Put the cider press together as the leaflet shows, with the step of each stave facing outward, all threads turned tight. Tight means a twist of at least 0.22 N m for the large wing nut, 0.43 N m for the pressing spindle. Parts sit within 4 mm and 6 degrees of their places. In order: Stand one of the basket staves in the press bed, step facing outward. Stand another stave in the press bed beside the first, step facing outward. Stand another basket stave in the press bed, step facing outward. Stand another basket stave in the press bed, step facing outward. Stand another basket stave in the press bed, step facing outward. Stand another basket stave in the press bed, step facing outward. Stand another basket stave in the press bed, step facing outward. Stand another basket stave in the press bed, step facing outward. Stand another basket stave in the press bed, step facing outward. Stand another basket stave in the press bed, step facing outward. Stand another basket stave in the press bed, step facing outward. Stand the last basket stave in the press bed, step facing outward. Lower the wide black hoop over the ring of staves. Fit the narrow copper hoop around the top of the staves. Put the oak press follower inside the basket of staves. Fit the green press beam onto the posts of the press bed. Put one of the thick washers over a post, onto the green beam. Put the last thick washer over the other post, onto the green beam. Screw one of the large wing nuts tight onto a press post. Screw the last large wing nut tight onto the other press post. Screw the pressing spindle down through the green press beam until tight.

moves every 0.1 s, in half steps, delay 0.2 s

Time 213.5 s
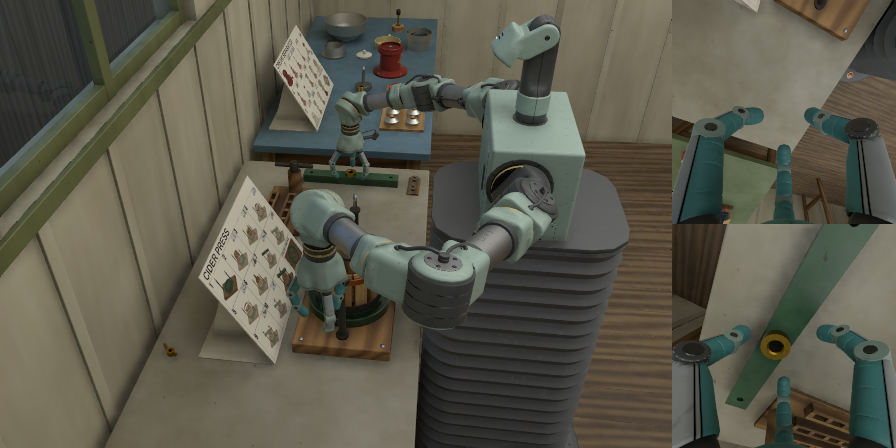C536 R507787715500600500483500401084t500450647i543525647m457525647e564701682 L487717477500600500570500571054t500535647i530482646m470483647e531653421

hold
R503506500
hold
hold
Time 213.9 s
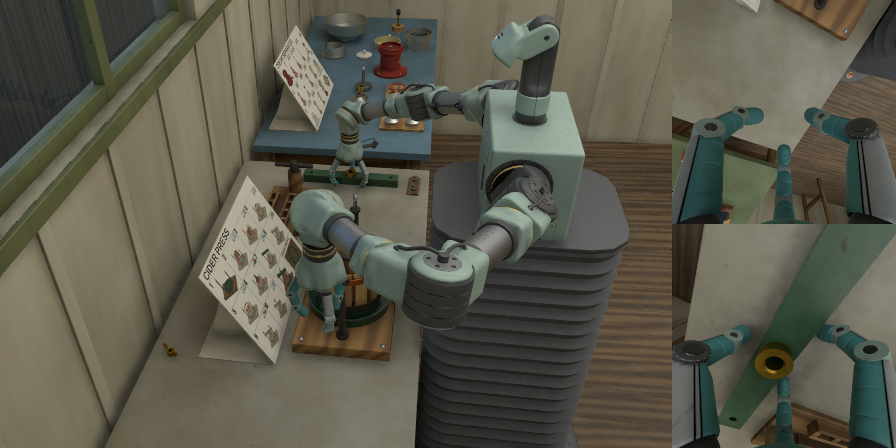C536 R506794715499600500483500401084t500450647i543525647m457525647e560706678 L487717477500600500570500571054t500535647i530482646m470483647e531653421

hold
Rt500508500i493496500m507496500
Rt500512500i490494500m510494500
R502496497t500512500i489494500m510494500
Rt500512500i489494500m511494500
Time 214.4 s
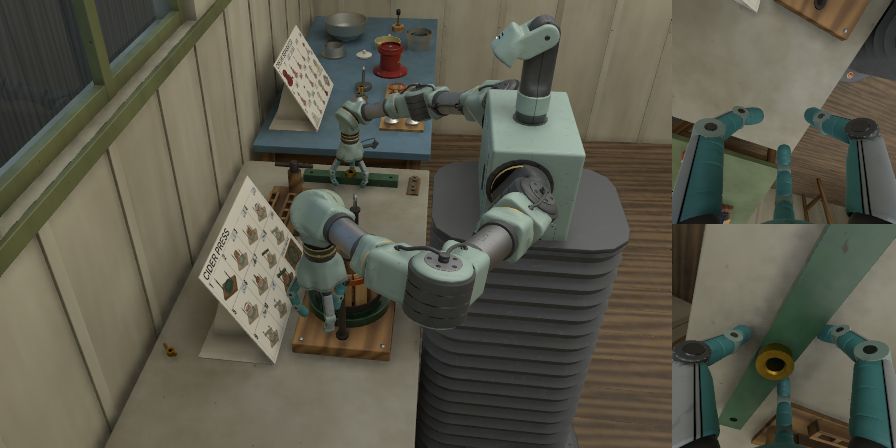C536 R506794715499600500483500401081t500451647i542524647m458524647e560707677 L487717477500600500570500571054t500535647i530482646m470483647e531653421

Rt500513500i489494500m511494500
Rt500500499i489494500m511494500
Rt500506498i495497498m504497498
Rt500515495i488491494m511491494
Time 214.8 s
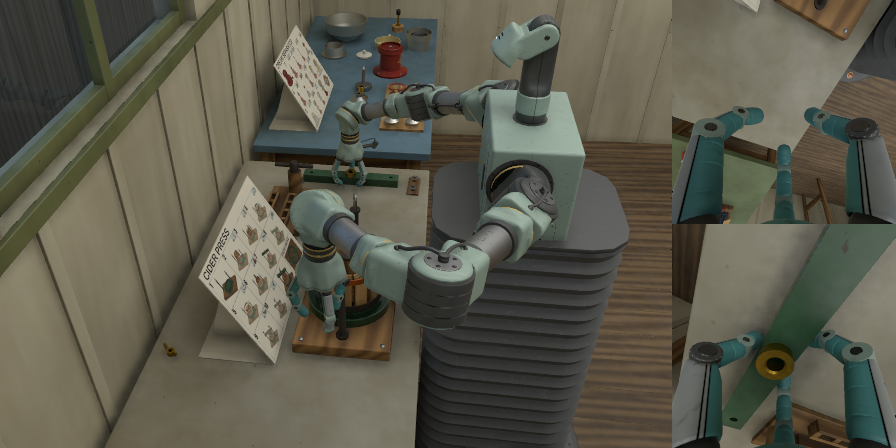C536 R506794715499600500483500401053t500465648i529517647m471517647e560707678 L487717477500600500570500571054t500535647i530482646m470483647e531653421

Rt500525491i481486489m519487489
Rt500527490i480484489m520485489
Ri485484491m515484491
Rt500524491i491483493m508484494
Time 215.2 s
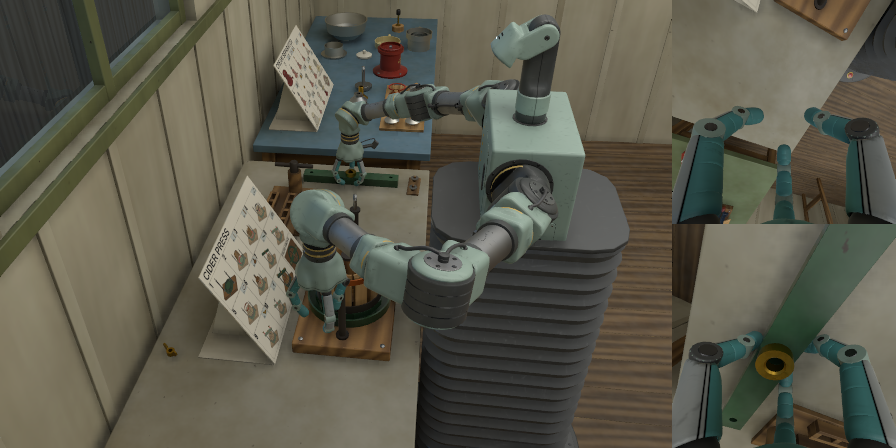C536 R506794715499600500483500401042t500465647i520516645m479515644e560707677 L487717477500600500570500571054t500535647i530482646m470483647e531653421

Ri492483493m507483494
Ri493482493m506483494
hold
Ri494482493m505482494
hold
Rt500525490i495481493m504482494
hold
Rt500526490i496481494m503482495
R503494500
Ri498481494m502481495
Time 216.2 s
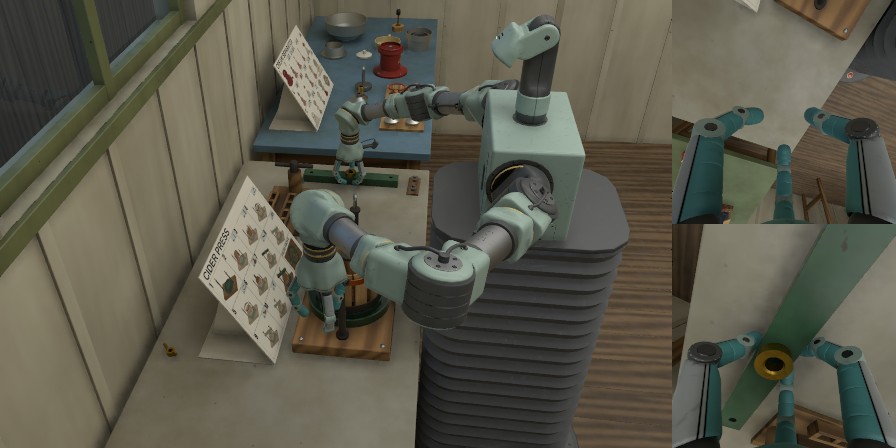C536 R506794715499600500483500401037t500464647i517514644m483514643e560707677 L487717476500600500570500571054t500535647i530482646m470483647e531653421

hold
Rm501481495
Rt500533486i494478492m505479493
R504490498t500537483i490476489m509476490
R504482498t500535484m509476489
R504468498t500534484i491475488
R501450498i491475489m508475490
R501416498
R501382496t500535484i492475489m507475490
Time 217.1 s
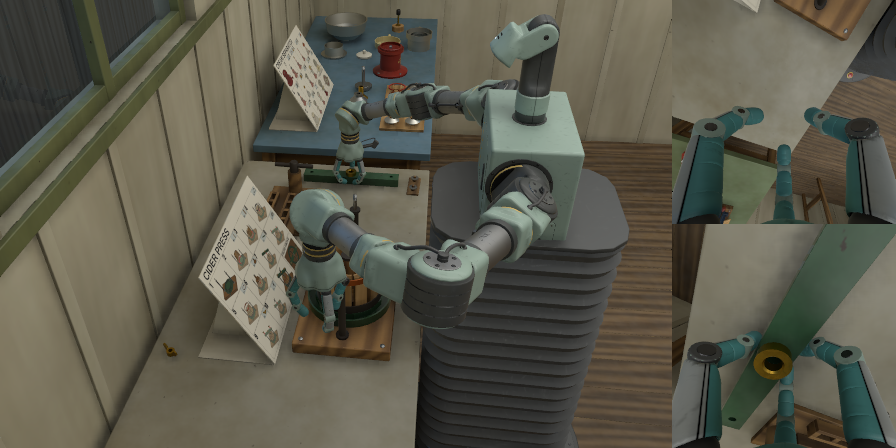C536 R507793715500600500483500401037t500464647i517513644m483513643e561706679 L487717477500600500570500571054t500535647i530482646m470483647e531653421

R502360497
R503356492
R502362480500496500500
R500368461500490500500
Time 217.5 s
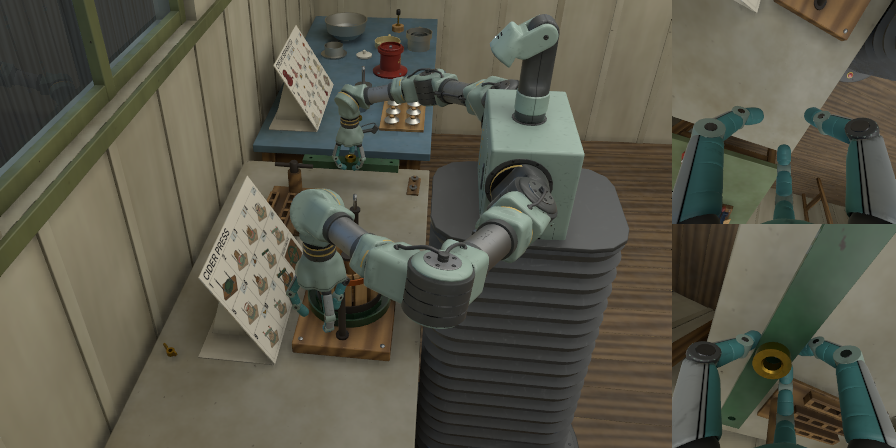C536 R506777715499600500483500401037t500463647i517512644m483512644e568696685 L487717477500600500570500571054t500535647i530482646m470483647e532653421

R500386431500478500500
R501404405500470500500
R500420385500464500500
R501428381500464500500i493476490
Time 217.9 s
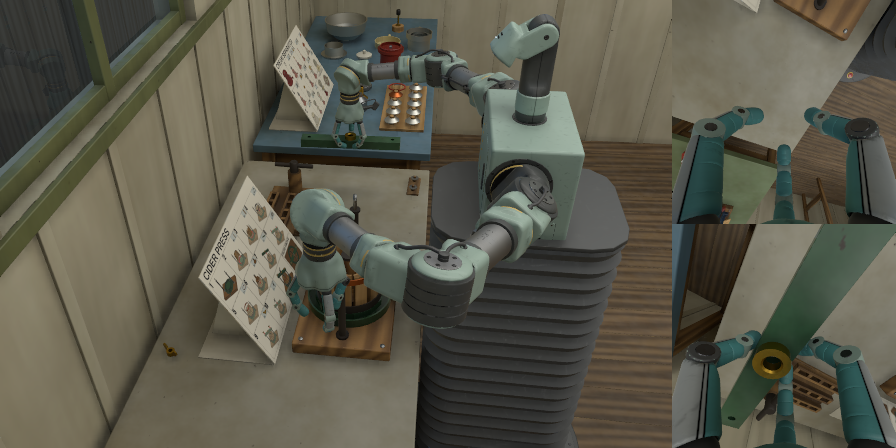C536 R506755710499600500488500401037t500463647i517512644m483512644e574685689 L487717477500600500570500571054t500535647i530482646m470483647e531653421

R500432378500462500500
R500434378500462500500
R500434378500462500500
R500432378500462500500
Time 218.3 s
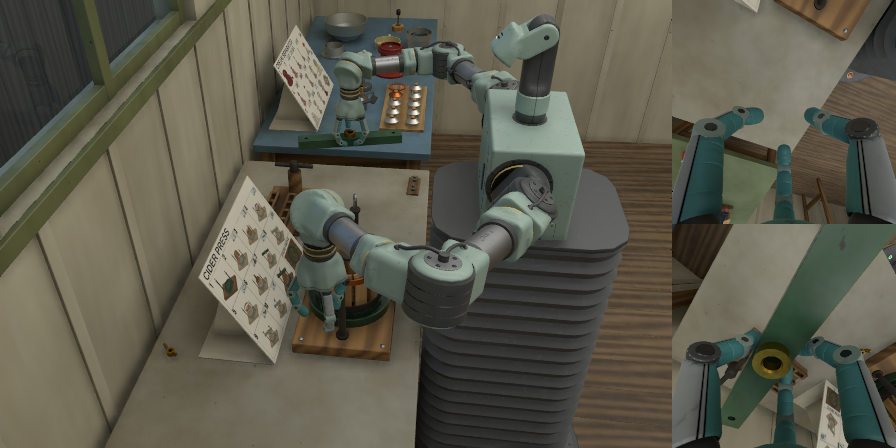C536 R506744690499600500510500401037t500463647i517512644m483512644e578681691 L487717477500600500570500571054t500535647i530482646m470483647e531653421

R500432378500462500500
R500432378500462500500e449474486
R500434378500462500500
R500436378500462500500
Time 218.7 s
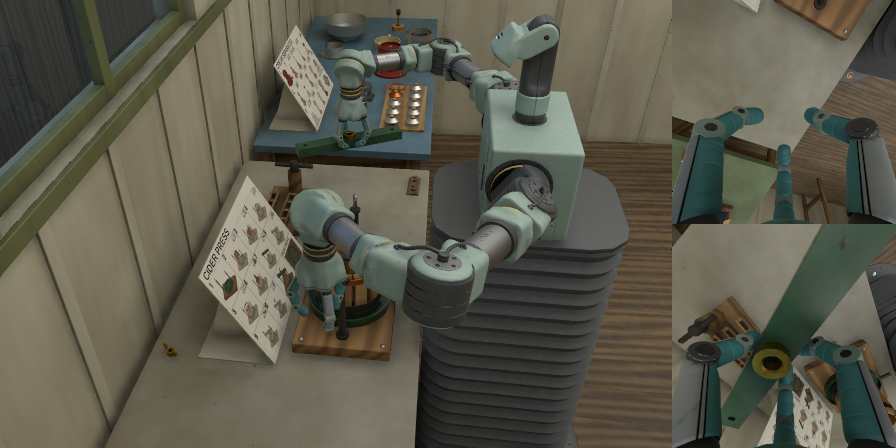C536 R506733669499600500533500406037t500463647i517512644m483512644e574678690 L487717477500600500570500571054t500535647i530482646m470483647e531653421

R500442375498462499500
R501450374500462500500
R501462371500462500500t500537483m506477490
R502470369500462500500
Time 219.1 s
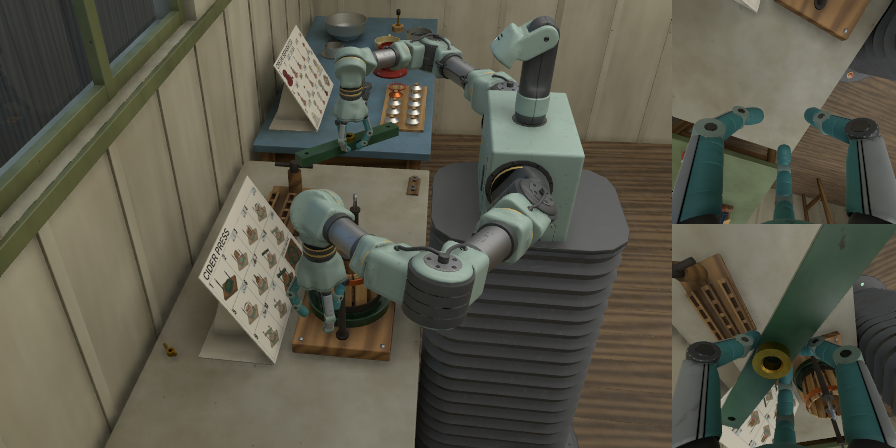C536 R505723648499600500554500416037t500463647i517512644m483512644e564674687 L487717477500600500570500571054t500535647i530482646m470483647e531653421

R501480366500462500500
R501486366500462500500
R501490366500462500500
R502490369500462500500
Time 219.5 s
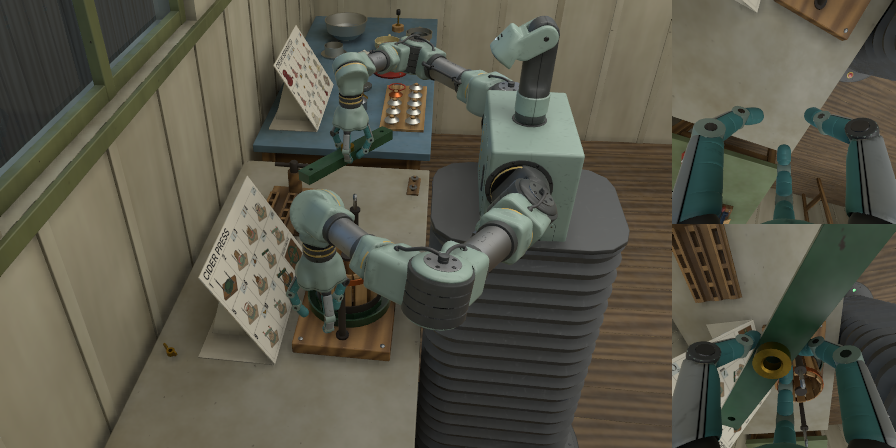C536 R505719625500600500572500431037t500463647i517512644m483512644e549672679 L487717477500600500570500571054t500535647i530482646m470483647e532653421

R502488369499462502500
R502488369499462502500
R503488367499462502500
R503490367500462500500
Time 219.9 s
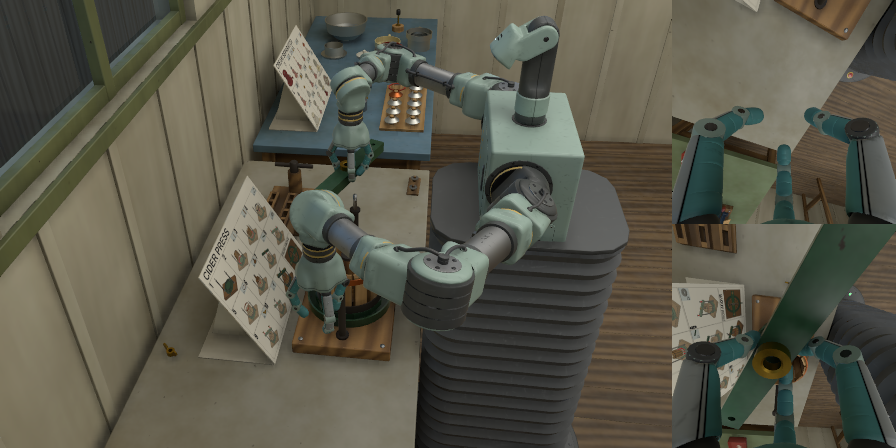C536 R505719601500600500586500449037t500463647i517512644m483512644e533671665 L487717476500600500570500571054t500535647i530482646m470483647e532653421

R502492369500462500500
R502496376500464500500
R502516403499472502500
R503532436499482502500
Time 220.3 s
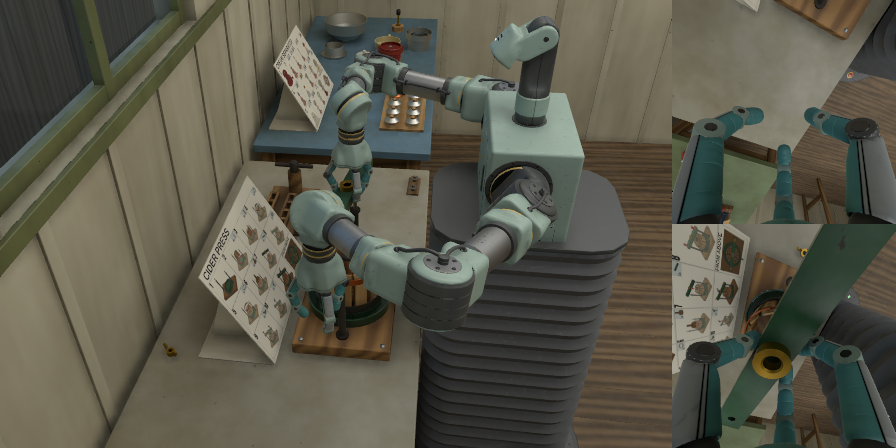C536 R504718578501600500596499471037t500463647i517512644m483512644e519670646 L487717476500600500570500571054t500535647i530482646m470483647e532653421

R504530471
R503514492
Ri494476491m506477491
R503492502499500502500
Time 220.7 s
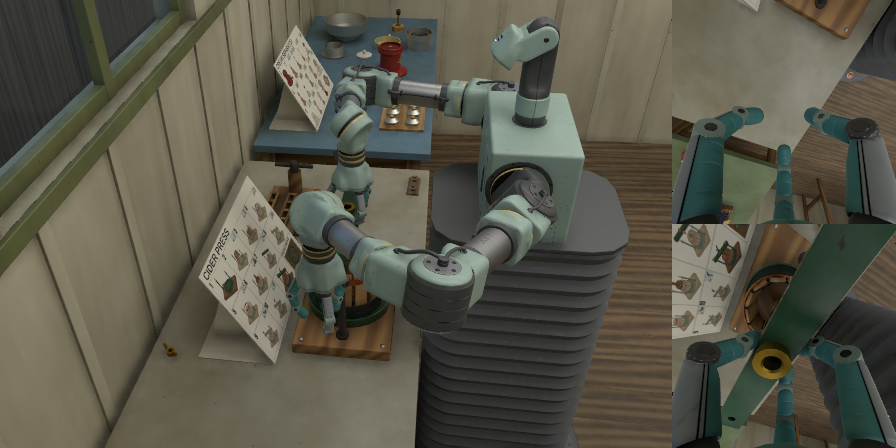C536 R504723563501600500599499484037t500463647i517512644m483512644e513672633 L487717476500600500570500571054t500535647i530482646m470483647e531653421

hold
hold
R503492502
hold
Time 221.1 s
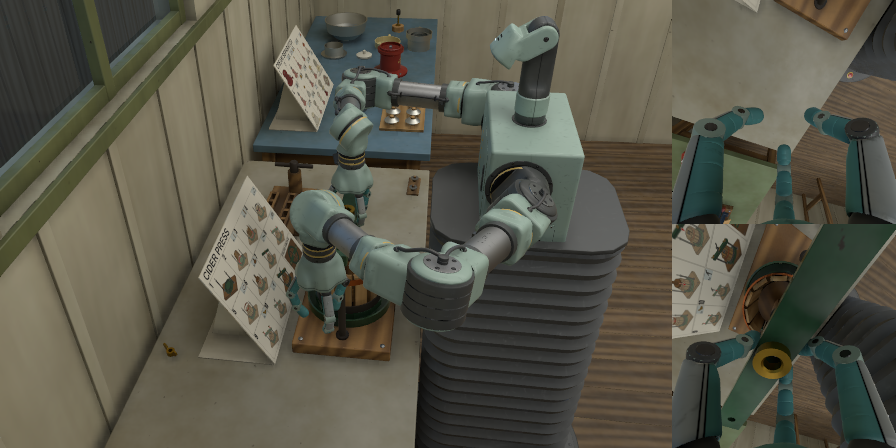C536 R504724563501600499599499484037t500463647i517512644m483512644e513673633 L487717476500600500570500571054t500535647i530482646m470483647e532653421

R502492504500500503500
R503492502
hold
hold
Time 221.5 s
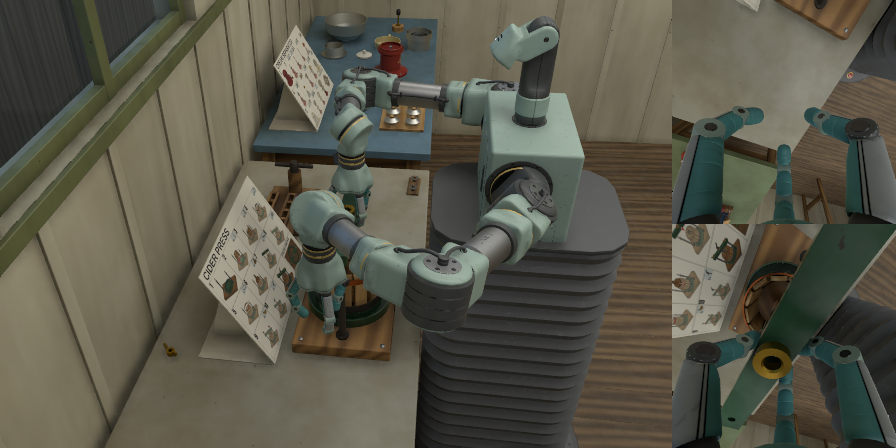C536 R504724563500600499599500484037t500463647i517512644m483512644e513673633 L487717476500600500570500571054t500535647i530482646m470483647e532653421

R503496502
R504502505
R505506506
R504508505
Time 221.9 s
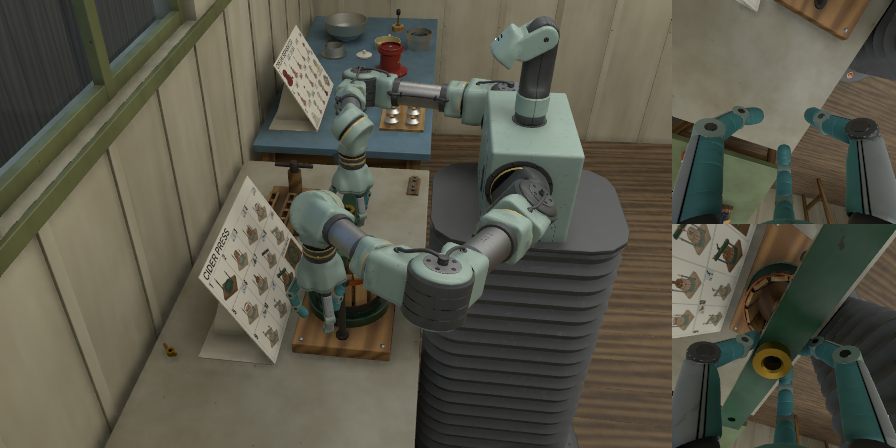C536 R504724563500600499599500484037t500463647i517512644m483512644e513673633 L487717476500600500570500571054t500535647i530482646m470483647e532653421

R503508502
R503508502
hold
hold
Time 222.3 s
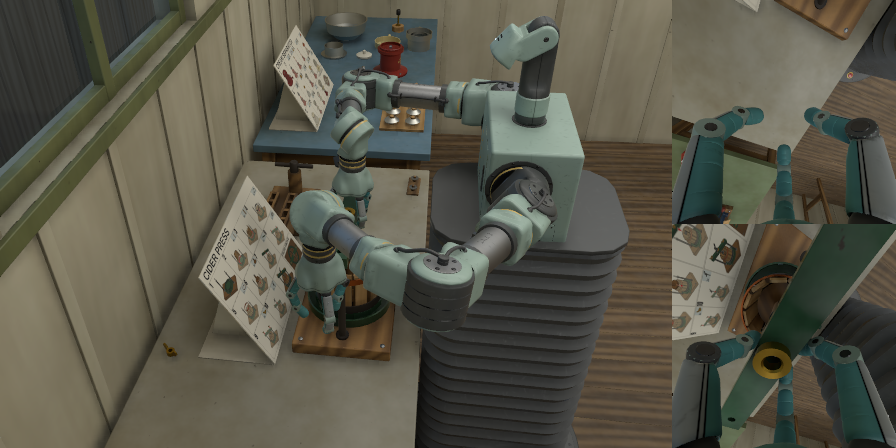C536 R504727564500600499599500484037t500463647i517512644m483512644e513675634 L487717476500600500570500571054t500535647i530482646m470483647e532653421

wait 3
R503492502
R504494505
hold
hold
R504494505500500500500
hold
hold
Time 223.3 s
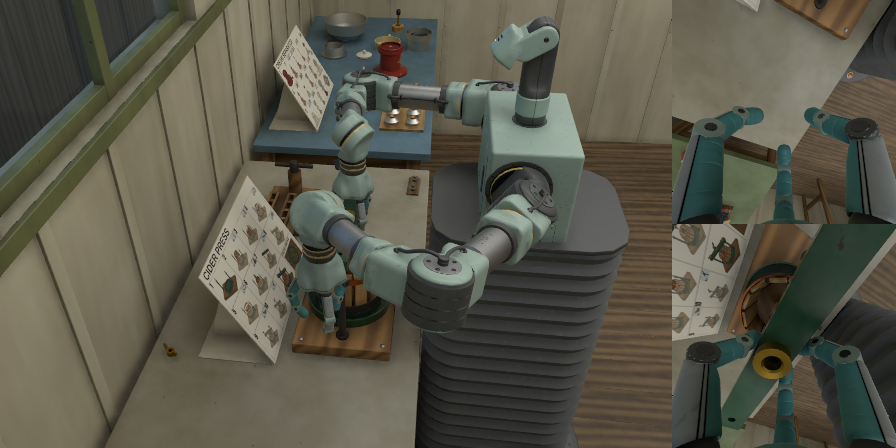C536 R504728564500600499599500485037t500463647i517512644m483512644e513676634 L487717476500600500570500571054t500535647i530482646m470483647e531653421

R505508503
R505526503
R505536503
R505534503
R505530503
